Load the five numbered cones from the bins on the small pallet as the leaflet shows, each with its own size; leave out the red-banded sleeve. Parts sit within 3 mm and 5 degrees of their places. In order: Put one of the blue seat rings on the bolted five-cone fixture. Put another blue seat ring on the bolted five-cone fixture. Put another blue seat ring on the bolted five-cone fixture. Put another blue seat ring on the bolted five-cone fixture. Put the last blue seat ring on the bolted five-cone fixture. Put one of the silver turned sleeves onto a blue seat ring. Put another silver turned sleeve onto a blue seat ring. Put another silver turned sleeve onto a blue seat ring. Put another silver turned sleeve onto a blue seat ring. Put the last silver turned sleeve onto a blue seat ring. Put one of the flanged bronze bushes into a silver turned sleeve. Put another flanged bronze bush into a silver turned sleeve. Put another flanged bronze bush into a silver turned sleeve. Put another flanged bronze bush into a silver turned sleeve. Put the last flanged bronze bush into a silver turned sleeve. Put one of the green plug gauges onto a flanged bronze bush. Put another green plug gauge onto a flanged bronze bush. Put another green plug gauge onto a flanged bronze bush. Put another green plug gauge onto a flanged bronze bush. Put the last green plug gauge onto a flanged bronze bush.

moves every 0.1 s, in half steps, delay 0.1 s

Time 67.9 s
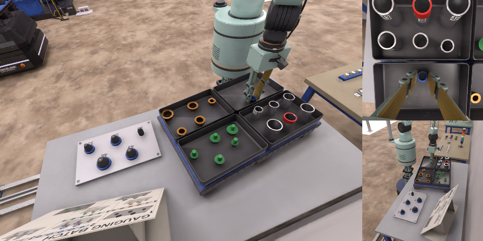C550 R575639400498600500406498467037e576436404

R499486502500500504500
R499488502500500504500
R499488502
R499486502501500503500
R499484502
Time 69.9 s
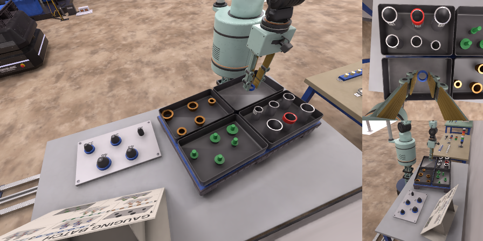C550 R565620398496600500406496466037e572420423

R381486474
R387498470
R395502473499500504500
R392502474499500504500
R391506476
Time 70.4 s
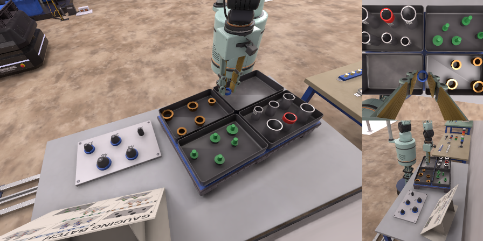C550 R535619391500600501406500467037e548423426

R394508475
R394506475499500504500
R394506475499500502500
R394506475
R394506475
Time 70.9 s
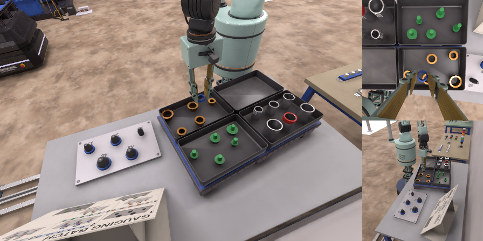C550 R507621384502600501406502467037e530429426

R394508475
R394508475
R396506475
R394506475
R394508475
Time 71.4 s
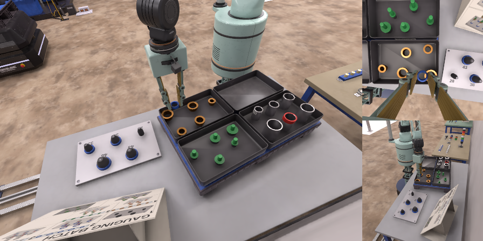C550 R478622377502600501406502467037e514438427

R394510475
R396512475
R396518474
R400526475
R412536478
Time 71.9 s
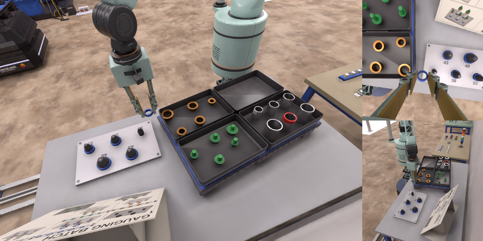C550 R450626370502600501406502467037e498451425

R433548484
R459556490
R484558496
R497548501
R502534501
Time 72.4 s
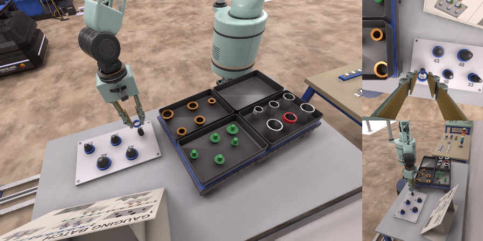C550 R440640368501600501406501467037e490463421

R502518501
hold
hold
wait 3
R500510500
R501520498
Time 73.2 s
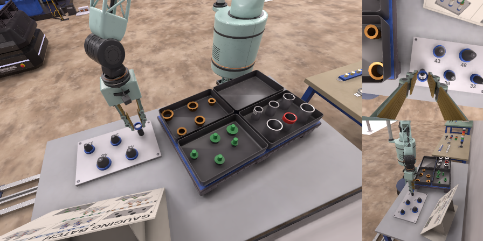C550 R440642368500600500406500467037e489465420

R501534498
R500540500
R500544500
R500540500
R500530500
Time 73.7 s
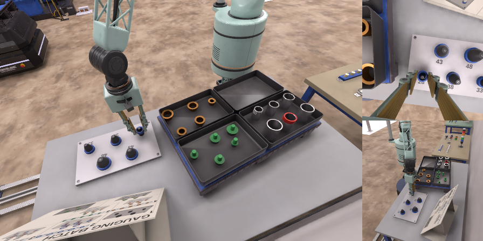C550 R440652368500600501406501467037e487472417

R500518500
R500510500
hold
hold
R500502500498500499514
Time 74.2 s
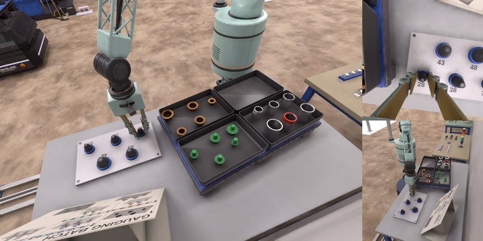C550 R440655368500600500406500467037e486474417

hold
R500502500500500500500
hold
hold
hold
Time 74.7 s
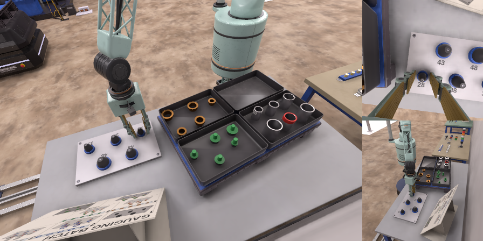C550 R440655368500600500406500467052e486474417

hold
hold
R500490500
R500476500
R500454500
R500434500
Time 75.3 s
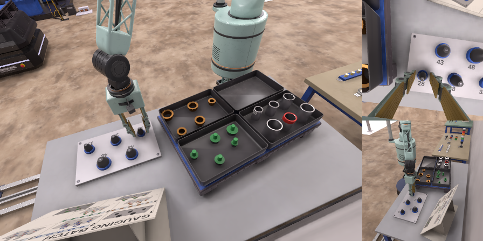C550 R440650368500600500406500467052e487470418

R506414500
R516406502501500498497
R539414500
R564428502
R586446500
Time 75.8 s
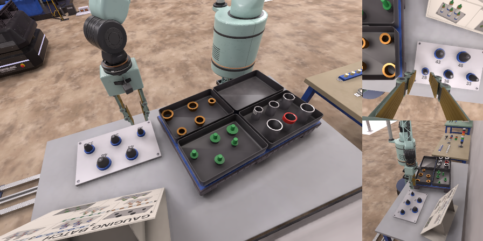C550 R448628368500600499406499467049e498451425

R598462503
R604476503
R606484504
R606490504
R606494504
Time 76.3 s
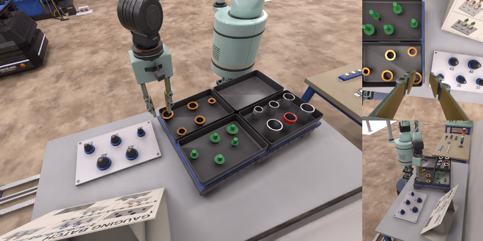C550 R476621369499600499406498467049e516439424

R608496505
R608494505
R606494504
R606496504
R606496504
